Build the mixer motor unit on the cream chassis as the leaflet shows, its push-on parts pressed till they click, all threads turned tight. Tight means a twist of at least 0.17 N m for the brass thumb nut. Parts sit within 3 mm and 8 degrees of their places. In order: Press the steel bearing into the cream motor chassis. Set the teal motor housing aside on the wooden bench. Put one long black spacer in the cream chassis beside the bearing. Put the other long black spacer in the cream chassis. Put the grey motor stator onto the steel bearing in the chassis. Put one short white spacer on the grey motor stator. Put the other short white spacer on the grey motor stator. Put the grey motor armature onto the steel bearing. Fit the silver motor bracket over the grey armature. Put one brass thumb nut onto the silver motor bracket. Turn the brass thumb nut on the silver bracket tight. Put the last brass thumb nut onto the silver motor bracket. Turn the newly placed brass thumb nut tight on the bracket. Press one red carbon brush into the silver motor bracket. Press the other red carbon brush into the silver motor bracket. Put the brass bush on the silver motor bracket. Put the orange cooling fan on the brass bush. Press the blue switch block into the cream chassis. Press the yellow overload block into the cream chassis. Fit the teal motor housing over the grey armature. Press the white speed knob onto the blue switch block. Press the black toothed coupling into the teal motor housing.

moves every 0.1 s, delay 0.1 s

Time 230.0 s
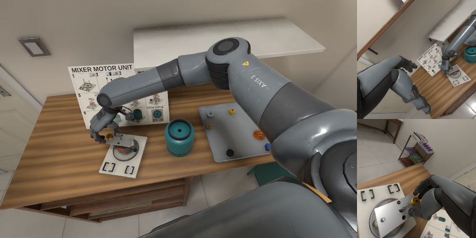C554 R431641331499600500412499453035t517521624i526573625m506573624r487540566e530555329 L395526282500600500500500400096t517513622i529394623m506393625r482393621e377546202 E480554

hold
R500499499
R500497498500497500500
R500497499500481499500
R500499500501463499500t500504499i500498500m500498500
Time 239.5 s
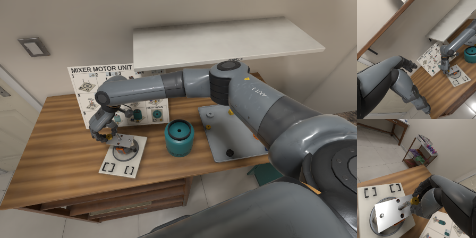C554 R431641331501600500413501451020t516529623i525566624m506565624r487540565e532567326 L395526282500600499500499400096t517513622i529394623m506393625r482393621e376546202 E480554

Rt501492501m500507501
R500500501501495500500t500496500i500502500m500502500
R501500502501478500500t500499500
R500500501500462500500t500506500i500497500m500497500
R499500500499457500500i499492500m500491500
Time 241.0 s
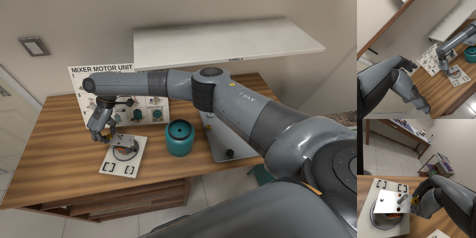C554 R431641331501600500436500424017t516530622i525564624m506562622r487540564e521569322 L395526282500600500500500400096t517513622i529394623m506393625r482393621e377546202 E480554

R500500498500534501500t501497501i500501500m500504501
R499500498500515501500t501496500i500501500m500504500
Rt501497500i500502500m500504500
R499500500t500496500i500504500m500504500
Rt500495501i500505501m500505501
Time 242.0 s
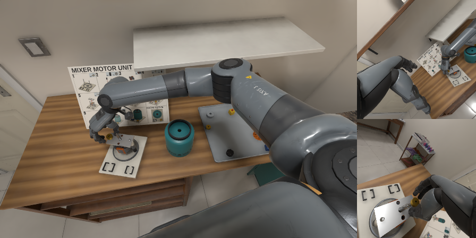C554 R430641331500600500414500448035t517521623i526572625m506572625r487540567e533566327 L395526282500600500500500400096t517513622i529394623m506393625r482393621e376546203 E480554

R499500501499456500500t500505500i500496500m500495500
R499500500500457500500t500505500i500496500m500495500
R499499499500466500500t500504500i500495500m500495500
R500498498500482499500t500504500i500495500m500495500
Rt500504500
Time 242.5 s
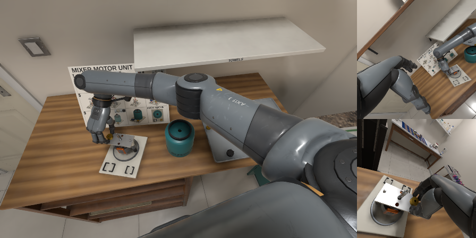C554 R431641331499600500467499406023t517526624i525567625m506566625r487540567e512569317 L396527282500600499500499400096t517513622i529394623m506393625r482393621e377546202 E480554

Rt500501500i500500499m500500499
R501500501500508500500t501506498i500499499m500499499r500500498
R500501501500524500500t502511497i500497499m500497498r500500497e535500521
R501501500500536500500i500496499
R502500498500543500500t501507498i500498499m500499499r500500499
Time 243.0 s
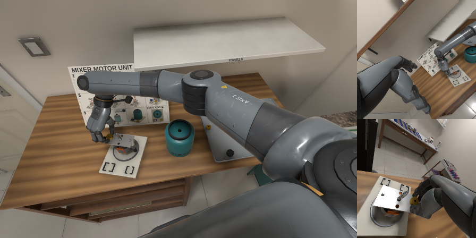C554 R431641331500600500448500415018t516529623i525565624m506562623r487540565e516568319 L396526282500600500500500400096t517513622i529394623m506393625r482393621e377546202 E480554

R502500498500546500500t501499500i500502500m500506501r500500501
R501499497499533501500t501493501i501507501m500510502r500500502e530489512
R500499497499515501500t501491501i501507501m500510502r500500502
Rt501491501r500500502
R498501500500500500500t500496500
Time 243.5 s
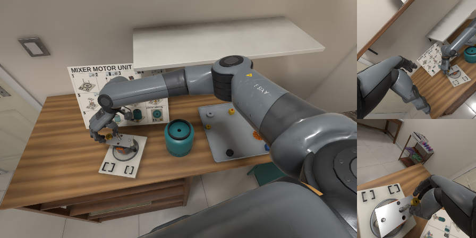C554 R431640331500600500411500454032t517523624i526572625m506571625r487540566e533565328 L395526282500600500500500400096t517513622i529394623m506393625r482393621e376546203 E480554

R500501501500486500500m500501500
R501500501500466500500t500504500i500499500m500498500
R500499501500457500500t500506500i500495500m500494500
R499499500500457500500
R498499499500461500500t500505500i499495500m500494500
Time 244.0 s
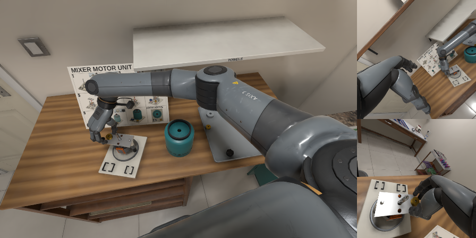C554 R430640331500600500442500419029t517525624i526570625m506569625r487540567e523568323 L395526282499600499500499400096t517513622i529394623m506393625r482393621e376545202 E480554

R499499498500475500500t500504500i499495500m500495500
Ri500495500
R502499500500498500500t500502499i500499499m500499499
R502499500500502500500t500507498i500498499m500498498r500500498
R500500500500517499500t501511497i500496499m500496498r500500497e523499514
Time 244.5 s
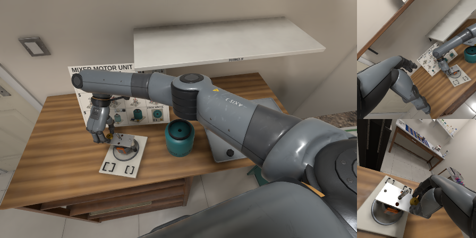C554 R431640331499600500469499405021t517527624i525565624m506564624r487540567e509568316 L395526282500600499500499400096t517513622i529394623m506393625r482393621e377545202 E480554

R500501500500533499500t501506499i500498500m500499500
R501500499500541500500t501503499i500499499r500500499
R501500499500543501500t501500500i500500499m500502500r500500502e547492521
R501500498500539501500t500498500i500501500m500502500
R500499498500523501500t500497500i500502500m500502500
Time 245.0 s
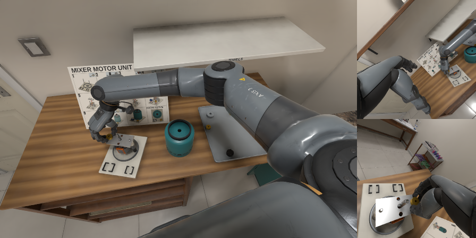C554 R430641331501600500418500442019t516528623i525565624m506564624r487540565e528567326 L395526282500600499500499400096t517513622i529394623m506393625r482393621e376546202 E480554

Rt500497500i500503500m500502500
Rt500497500i500503500m500503500
R499501501500494500500t500495500i500505500m500507500
R500500501500477500500
R501500501500461500500t501505501i500498501m500496501
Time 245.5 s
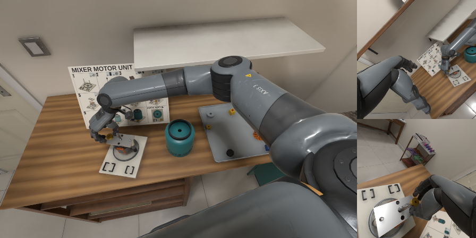C554 R431641331500600500415500447030t516523623i526570624m506569624r487540566e533565328 L396526282500600500500500400096t517513622i529394623m506393625r482393621e377546203 E480554

R500499500500456500500t501505501i500497501m500496501
R498499500500457500500t501505500
R498499499500468499500t500504500i500495500m500497500
R500499498499484499500t500505499i500497499m500497499
Rt501510497i500495498m500494498r500500498
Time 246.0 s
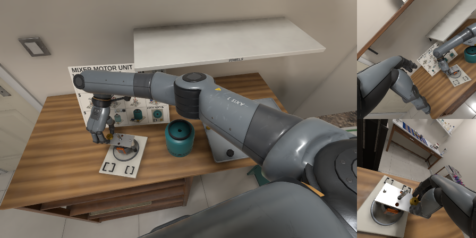C554 R431641331500600500467500406022t517527624i525566625m506565625r487540566e511568317 L396527282500600499500499400096t517513622i529394623m506393625r482393621e377546203 E480554

Rt501517495i500494498m500493497r500500497
R501500500501510500500t501517495e515495512
R499500500501526499500i499493498m500495498r500500497
R500500499500539500500t502512497i500494499
R501500498500544501500t501504499i500497499m500498499r500500499e552492525
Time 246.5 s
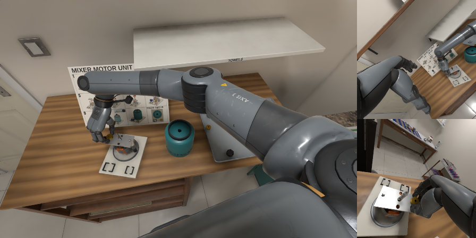C554 R431641332501600500446501416016t516530623i525565624m506561623r487540563e515567320 L395527282500600500500500400096t517513622i529394623m506393625r482393621e377546203 E480554

R500500499500544501500t500499500i500501500m500501500r500500502
R500500498499530500500t500498500m500502500
R500500498499512500500t500498500i500502500m500502500
R499500499t501498500i500503500m500503500
Rt501495500i501506500m500506500
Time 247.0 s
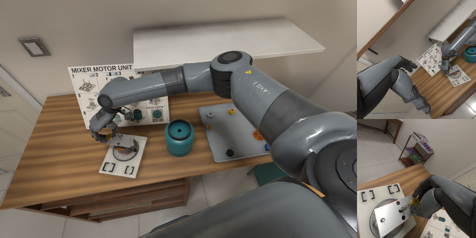C554 R431641331500600499411500453021t515527623i525566624m506564623r487540564e533562328 L395527282500600499500500400096t517513622i529394623m506393625r482393621e377546203 E480554

Rt501494500m500508501r500500501
Rt501494500r500500502
Rt500497500i500502501m500504501
R500500500501495500500t500499500
R500500500501477500500r500500501
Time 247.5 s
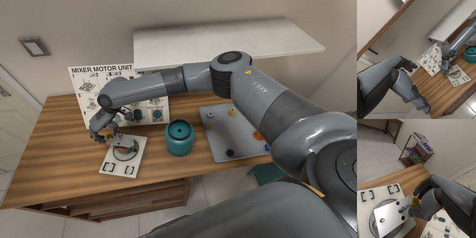C554 R430641331500600500412500452035t517520623i526572625m506572624r487540566e532562328 L395527282500600500500500400096t517513622i529394623m506393625r482393621e377546203 E480554

R500500501500461500500t500505500i500496500m500496500
R499500501499455500500i499494500m500495500e452509478
R498499500500456500500t500505500i499494500m500495500
R499498499500468500500t500504500i499494500m500495500e455502474
R501499498499485499500t500503500m500495500
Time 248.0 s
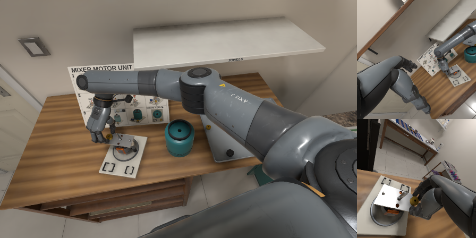C554 R430641331499600500462500408025t517525623i525567625m506568625r487540567e514567319 L396526282500600499500499400096t517513622i529394623m506393625r482393621e377546202 E480554

R502499499500496499500t500503500
Ri500497499m500499499
R501500501501511500500t501509498i500495498m500498498r500500498
R500501501501527500500t502514496i499492498m500495498r500500497
R501501500500538500500t501511497i500494498m500496499r500500498
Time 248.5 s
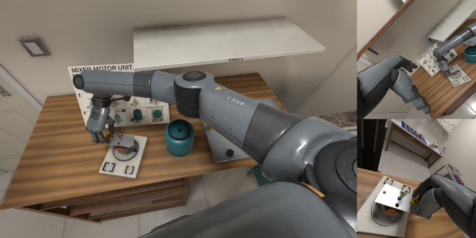C554 R430641331500600501458501409018t516528623i525564624m506563623r487540566e511568317 L396526282500600500500500400096t517513622i529394623m506393625r482393621e377546203 E480554

R501500499499544501500t500502500i500498500m500500501r500500501
R500500499500545501500t500497501i500501500m500503501r500500502
R500500499500530501500t501496500m500503500r500500502
Rt501496500i500502500m500504500
R499501500499502500500t500496500i500503500m500503500
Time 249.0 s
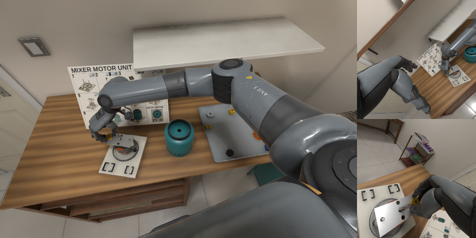C554 R430640331500600500412500453022t516526623i525565625m506564624r487540566e533567327 L395526282500600500500500400096t517513622i529394623m506393625r482393621e376546203 E480554

R499501500500498500500t500495500i501506500m500506500
R500500500500482500500i501507500m500506500
R501499501500464500500t501504500i500497500m500498501
R500499500500457500500t500506500m500496501
R498499500500458500500
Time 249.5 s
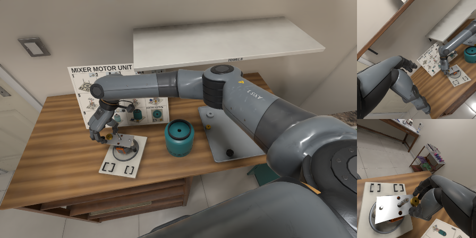C554 R430641331499600500432500427029t517523623i526569625m506569625r487540566e528569325 L395526282499600499500499400096t517513622i529394623m506393625r482393621e376546202 E480554

R498499499500463499500t500505500i500496500m500496500
R500499499500478499500t500502499i500498499m500499499
R502500499500492499500t501507498i500495498m500497498r500500499
Rt501513496i499493497m500495497r500500497
R501499500500504500500t501511498i500495499m500496499e505498504
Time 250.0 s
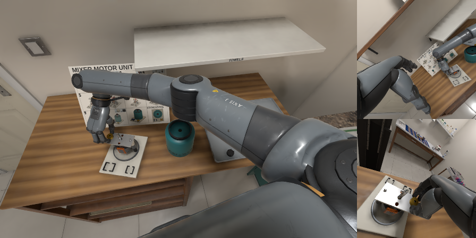C554 R431641331500600500469500405020t517527623i525564624m506564623r487540566e509568315 L396526282500600500500500400096t517513622i529394623m506393625r482393621e377546203 E480554

R500500500501518500500t501508498i500497499m500499500r500500497e528499518
R500500500501532500500t502505499r500500497
R501500499500540500500t501503499i500497499r500500499
R501500499499544501500t500501500i500499500r500500501e548494520
R500500499499540501500t500499500i500501500m500501500r500500502
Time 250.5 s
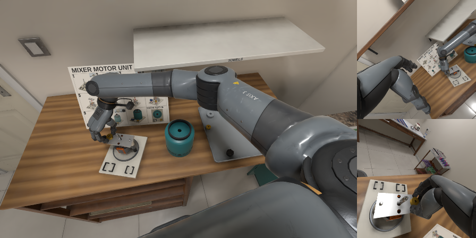C554 R430641331501600501428501430018t516528623i525564624m506562623r487540562e524569324 L395526282500600500500500400096t517513622i529394623m506393625r482393621e377546203 E480554

R500500499499523501500t500499500i500502500m500502500
Rt500498500i500502500m500502500
Rt500498500i500503500m500503500
R499500500501492500500t501494500i501506500m500507500r500500501
R500500500501474499500t501493500m500507501r500500502
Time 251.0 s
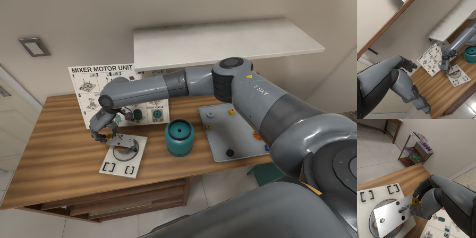C554 R431641331500600500412500453024t516526623i525567624m506565623r487540564e534566328 L396527282500600500500500400096t517513622i529394623m506393625r482393621e377546203 E480554

R500499501500460499500t501504500i500497500m500498501r500500503
R499499500499457500500t500505500i500497500m500497501
R499499500500459500500i500497501
R500499499500468500500t500504500i500497500m500496500
Ri500496500m500497500
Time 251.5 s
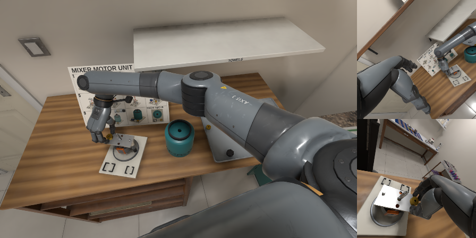C554 R431641331499600500461500408024t516527623i525568625m506566624r487540567e515569319 L396527282500600499500499400096t517513622i529394623m506393625r482393621e377546202 E480554

R501499499500496500500t500499500i500499500m500501500
Rt501503499i500499499m500500499r500500499
R501500501500509499500t501510498i500496499m500497499r500500497
R500501501500525499500t502516495i499493498m500493497e535500522
R500501500500536500500t501512497i500495499m500495498
